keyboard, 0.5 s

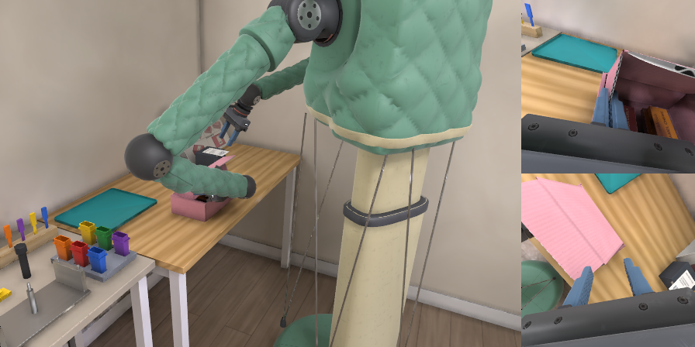R -124 533 1586, -45 89 0, -61 -30 73, 49. L -219 683 1398, -87 31 39, 40 -2 92, 2. Base. Camera 798, 1 39 92, 100 -3 0

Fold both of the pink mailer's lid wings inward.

R> a32 f17 s52 i6 q13 l13 z7 L> x2
